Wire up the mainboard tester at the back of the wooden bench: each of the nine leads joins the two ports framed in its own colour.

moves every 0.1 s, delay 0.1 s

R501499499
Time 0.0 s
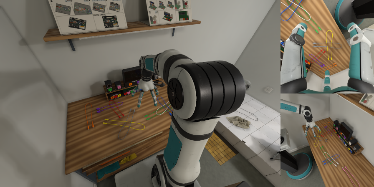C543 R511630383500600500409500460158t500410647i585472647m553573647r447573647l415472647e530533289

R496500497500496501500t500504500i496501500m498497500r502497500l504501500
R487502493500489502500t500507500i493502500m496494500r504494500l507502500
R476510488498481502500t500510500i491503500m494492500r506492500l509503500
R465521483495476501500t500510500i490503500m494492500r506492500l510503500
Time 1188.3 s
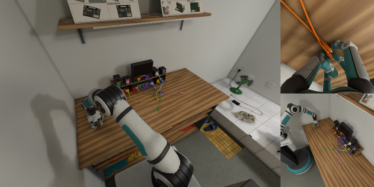C543 R410706376501600498547498412035t500528600i529491646m514520647r486520647l483494647e472580325

R501499499
hold
R501499500
Rt500500499
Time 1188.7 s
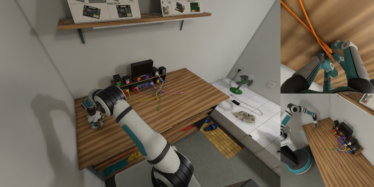C543 R410706375501600498547498412035t500528601i529491646m514520647r486520647l483494647e471580325

hold
R501499499
R501499500t500500501
R501499501
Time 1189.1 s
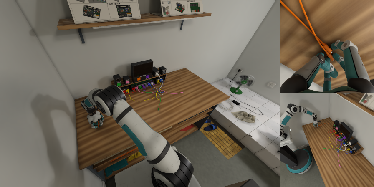C543 R410706376501600498547498412035t500528600i529491646m514520647r486520647l483494647e472581325

R501499501
Rt500500499
R501499500t500500499i500499500
hold
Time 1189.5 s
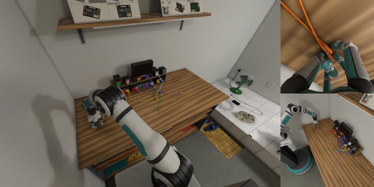C543 R410706376501600498547498412035t500528600i529491646m514520647r486520647l483494647e471581326

hold
Rt500500501m497496500r503496500
Rl500501500
Rm497496500r503496500l499501500
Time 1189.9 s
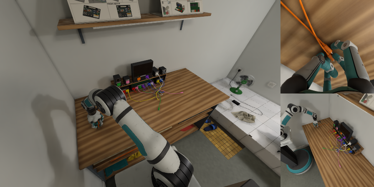C543 R410707376501600498547498412035t500528600i529490646m514520647r486519647l483494647e471581326

Rm497496500r503496500
Rt500500499m497496500r503496500
Rm497496500r504497500l500499500
Rm496497500r505497500
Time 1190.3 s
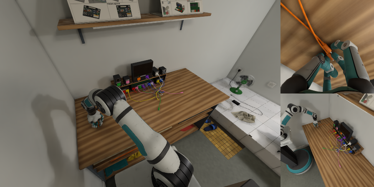C543 R410706376501600498547498412029t500529600i529490646m512515648r488515648l482495647e471581326

Rm494496499r507496498
Rm492495497r509496496
Rm490495495r509497496
Rr508500497
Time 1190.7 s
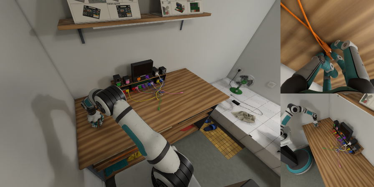C543 R410706376501600498547498412026t500529600i529490646m512514649r489513648l482494647e471581326

Rm492497496r508502497
Rr507504498
hold
hold
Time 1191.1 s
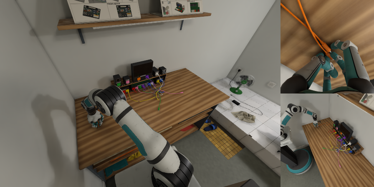C543 R410706376501600498547498412026t500529600i529490646m511513647r489514647l482494647e471581326

R501498499
R501496500
R500494502r503497499
R499493505500499500500r504495498
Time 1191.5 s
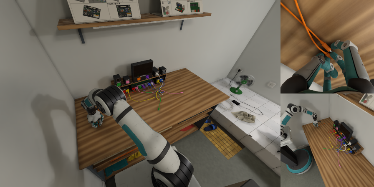C543 R410706376501600498547498412027t500529600i529490646m511512647r489516647l482494647e472581326

R497492509500498500500
R494491515500498500500m493498497r508495497
R491491521500497500500t500499499r510496496
R489492525500495500500r512496495
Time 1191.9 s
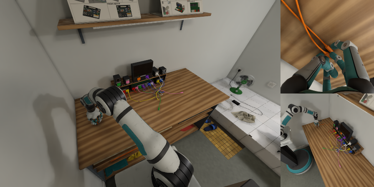C543 R407703382501600498549498413024t500528600i529490646m509511646r487513648l482494647e471582327

R487494528500495500500
R488497528500495500500
R489500526501496501500
R492503519501497501500
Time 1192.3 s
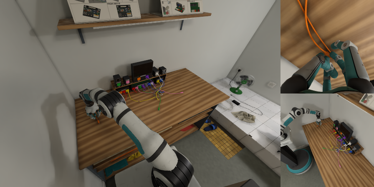C543 R402701393502600498556497417023t500528599i529490646m511510646r489512647l482494647e470594332

R496505510500498500500
R500504503500499500500
R501501500
hold
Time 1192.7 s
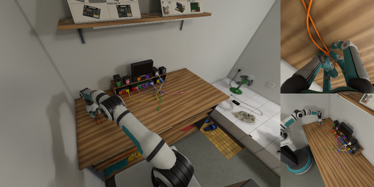C543 R400703397502600498558497418023t500527599i529490646m511510646r489512647l482494647e469602334

hold
R501500500500502500500
R502501500500505500500
R502502500500506500500
R502501500500505500500
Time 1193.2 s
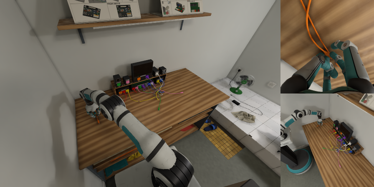C543 R400704398502600498555497416023t500527599i529490646m511510646r489512647l482494647e468603334

R502501500499503500500
R502501500
hold
hold
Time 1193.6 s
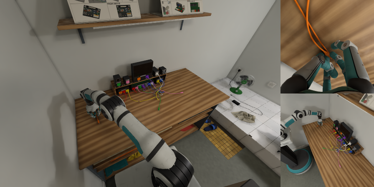C543 R400705398502600497550496414023t500527599i529490646m511510646r489512647l482494647e468604335

hold
hold
R501499499i495502501r501501500l504502500
Rt500500501r502502500
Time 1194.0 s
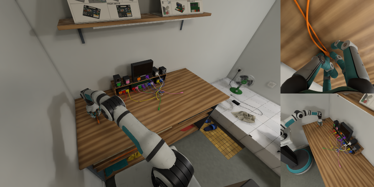C543 R400705398502600497551496414023t500527599i529490646m511510646r489512647l482494647e468604335

Rr504503499
Ri495502501r508503498
Ri495502500r509501497l503500499
Rr511499496l504500499
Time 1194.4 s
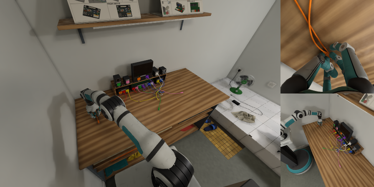C543 R400705398502600497551496414024t500528600i523492648m509510646r488515648l485496647e468604335

Ri495502500r511496495l504499499
hold
hold
hold
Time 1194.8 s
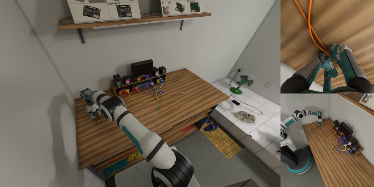C543 R400705398502600497551496414023t500528600i519494648m511510646r491514646l488495646e468604335

hold
Ri496501498m502504500r497504500l498501500
Rm503504500l497502501
Ri496501499m503504500l496502501
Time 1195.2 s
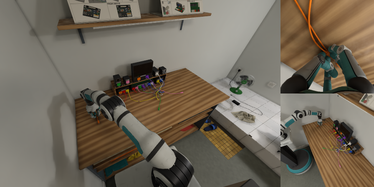C543 R400705398502600497551496414025t500528600i516495647m511511646r490516646l488495646e468604335

Rm503504500r497504500l499500501
Rm502505500l500499500
Rm502506501
Rm501505501r499500501
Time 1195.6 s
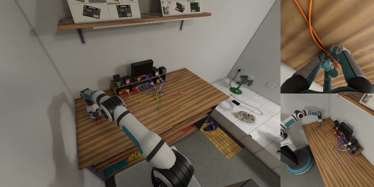C543 R400705398502600497551496414032t500527600i514496647m514516646r487520646l486496647e468604335

Rt500500499m500503501l501500500
hold
hold
hold
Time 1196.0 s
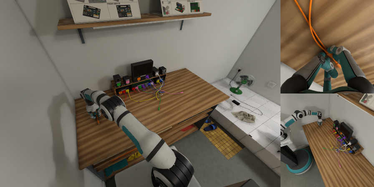C543 R400705398502600497551496414035t500528599i513496647m515520647r486520647l486496647e468604335

Rt500500502
hold
R501499500501498501500
R501499502501496501500
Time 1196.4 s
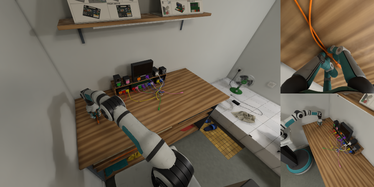C543 R400705398502600497551497414035t500528600i513496647m515520647r486520647l487496647e468604335

R501500502501495501500
R501501502501495501500t500500499
R501501501t500500498
R501501500
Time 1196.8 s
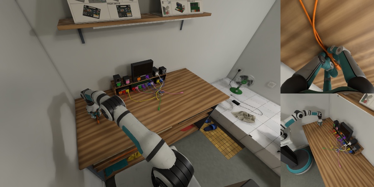C543 R400706399501600498557498418035t500528600i513496647m515520647r486520647l487496647e469604335

hold
hold
Rt500500501
hold
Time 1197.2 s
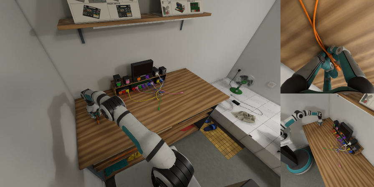C543 R400706399500600499557499418035t500528599i513496647m515520647r486520647l487496647e468605335

hold
R503499498501500500500
R504499497
R503499498501500500500
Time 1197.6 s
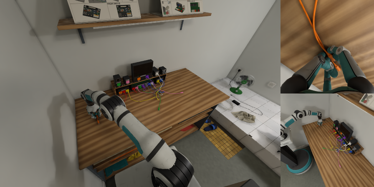C543 R400706399501600499557499418035t500527600i513496647m515520647r486520647l487496647e469604335

Rt500500499
hold
hold
Ri495501499m497496500r503496500l505501499
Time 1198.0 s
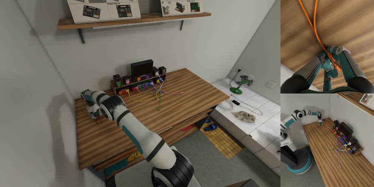C543 R400706398501600500557499418035t500528599i513496647m515520647r486520647l487496647e469603334

Rt500500501
Ri495502499m497496500r503496500
Rm496496500r503496500l503501500
Ri496502499m496497500r503496500
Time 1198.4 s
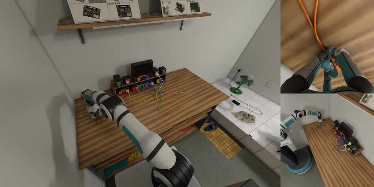C543 R400706398501600500557499418031t500528600i510496647m513517647r488517648l490497647e469603334

Ri496502499m495497500r503496500l504502499
Rt500500499i496502499m494497499r504494498l505503499
Ri496502499m492495497r506492496l505503498
Ri495502499m491494495r507492495l506503497
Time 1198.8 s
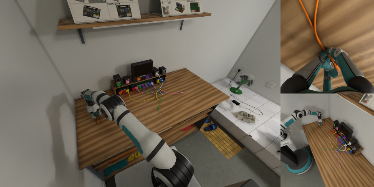C543 R400706399501600500557499418028t500528599i508497647m512515649r488515649l492497648e468603335

Ri495502498l506503496
hold
hold
hold
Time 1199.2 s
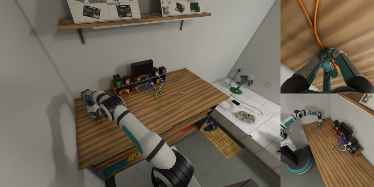C543 R400706399501600500557499418026t500528599i508497648m511514648r488513648l492498647e468603335

hold
Rt500500501i504499500m498499497r504502498l496499500
Ri505498501m498499498r505504499l495498501
Rm497499498r506505499
Rt500500499i504499501m494498497r507503498
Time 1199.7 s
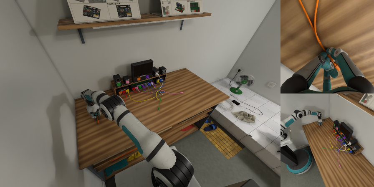C543 R400706399501600500557499418026t500527600i510497648m512514647r489513647l490497647e468603335

Ri502499501m491497497r508502498l500500501
Ri500500501m490498498r508500498l502501500
hold
hold
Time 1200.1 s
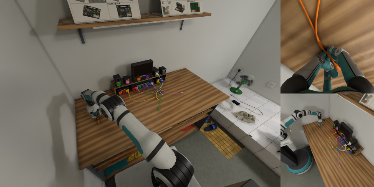C543 R400706399501600500557500418027t500528599i512496648m512514647r490515647l489496648e469603334

Rt500500501i498501499m497498498r502497499
Ri497501498m496497497r503495498
Ri496501498m494498497r504494498
Ri498500499m492497496l502501498
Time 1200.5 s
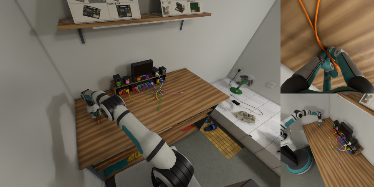C543 R400706399501600500557500418027t500528599i510497648m512514648r489515647l489497648e468603334

Ri499500500m491498496r507495497
Rt500500499i500500501m490498496r508496496
hold
R501499500
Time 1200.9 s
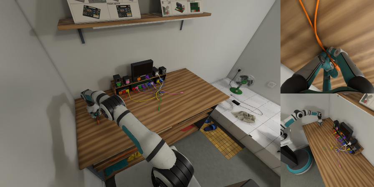C543 R400706398501600500557499418024t500528599i509496648m510513646r488512647l490497647e468603335

R501498500
R501497500500501501500t500500501i501500499m499501501r504502499l500500501
R501495500500503501500i503500500r506504498
R502493500500507500500i504500500m497501501r506505498l501501500
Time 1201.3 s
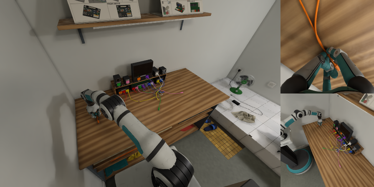C543 R400706399501600500557499418024t500528599i509497648m510513646r488512647l490497647e469602335

R502493500500513500500i501500500r506504498
R502494500500519500500i499500500m494498499r506500499l500500499
R503496501499525500500t500500499i498500500m492497497r505496499
R504497501499531500500
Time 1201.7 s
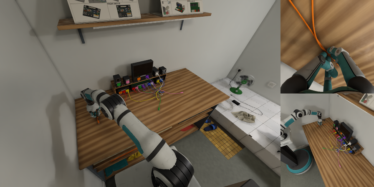C543 R401704399500600500540500408028t500528600i512497648m511514648r491518647l491498647e469601334

R504498501500535500500
R504498500500537500500
R504499499499538500500
R504499499499538500500
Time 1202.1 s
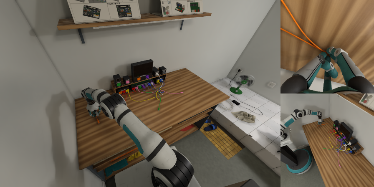C543 R402703399500600499491499400025t500528599i510497648m510512647r490517648l490497647e470600335

R504499499500538500500
R503499498500538500500
R503499497499536501500
R503499497500532501500
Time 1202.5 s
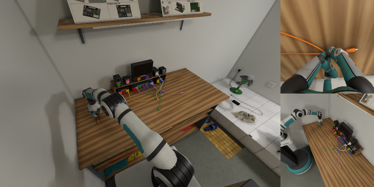C543 R403703399499600498439498421025t500528599i510497648m510512647r490516648l490497647e470599335

R502499497500528500500
R501500497500523500500
R501500498500518501500
R502500499500511501500
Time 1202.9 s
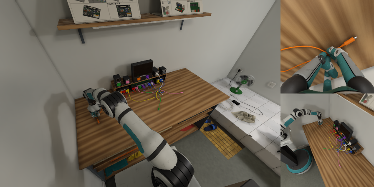C543 R403704398498600499412497453025t500528599i510496648m510512647r490517648l490497647e471597335

R502499499500506500500
R501499499
hold
hold
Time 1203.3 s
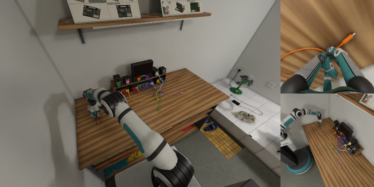C543 R403704398497600499407497464025t500528599i510496648m509511647r490516648l490497647e471596334

R501498501499501501500
R500497503499502501500
R499498506500503501500
R499498507500504500500
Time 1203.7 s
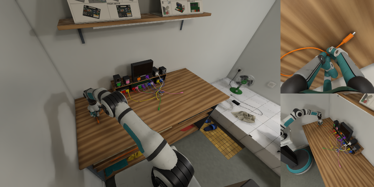C543 R403704398497600498406496465025t500527599i510496648m509511647r490516648l490497647e471597335

R499499508500505500500
R499500508500505500500
R499500507
R500500504500502500500
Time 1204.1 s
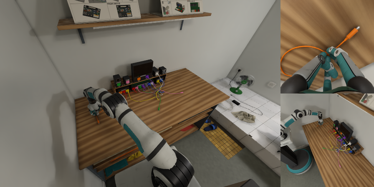C543 R402704402496600498404496472025t500528599i510496648m509511647r490516648l490497647e471601336

R500500502
hold
hold
Rt500500502m500503500r500496498l500500501
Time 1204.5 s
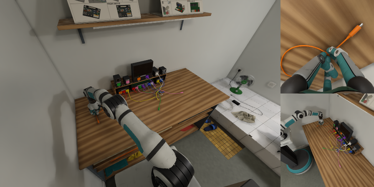C543 R401704403497600498404496473025t500528599i510496648m510511647r490516648l490497647e470604337

Rt500501500m501505500r500493497
Rt500500499m500506500r500492497
Rt500500499m499506500r502493496
Rm498504500r503497498
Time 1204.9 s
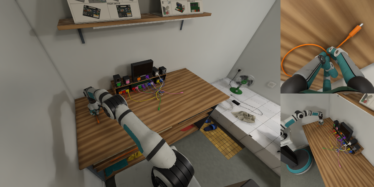C543 R401704403496600498404496473025t500528600i510497648m510514647r489512647l490497648e470604337

Rt500500501m498500500r502501500
Rt500500501m497495499r501503501
Ri504499500m500499499r498505500l495499500
Rm503504500
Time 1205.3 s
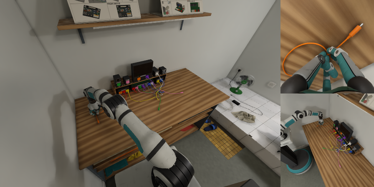C543 R401704403496600498404496473026t500528599i510497648m510517647r489511646l490496648e470604337

Ri505498501m502505500r497504500
Ri502499500m502505500r497504500l499500499
Ri500500499m503503500r498504500
Rt500500499r498506501
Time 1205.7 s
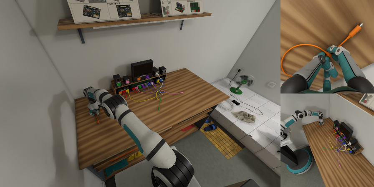C543 R401704403497600498404496473032t500528600i514495648m512520647r486515646l486495648e470604337

Ri499500499m503501500
Rm502500500
hold
Rt500500501
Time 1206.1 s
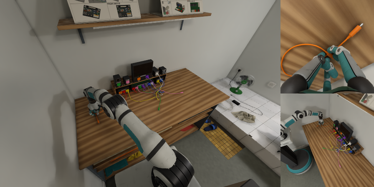C543 R401704403497600498404496473037t500528599i513496647m514522647r485520646l487495647e470604337

hold
hold
R502499500500496503500
R502499500499491505500
R503499501499490505500t500500499
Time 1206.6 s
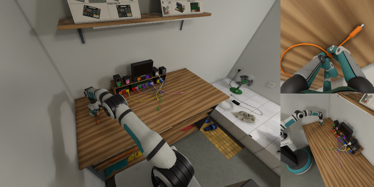C543 R401704404494600498405494470037t500528600i513495647m515521647r485521647l487496647e471603337

R502500500499491504500
R501500500499494503500
R501501500
R502502499t500500501
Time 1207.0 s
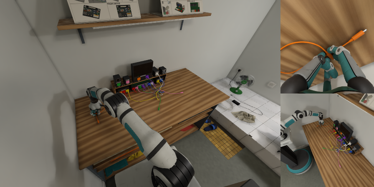C543 R401705404490599496409489460037t500528599i513495647m515521647r485521647l487496647e472602338

R501502499
hold
R501500499
hold
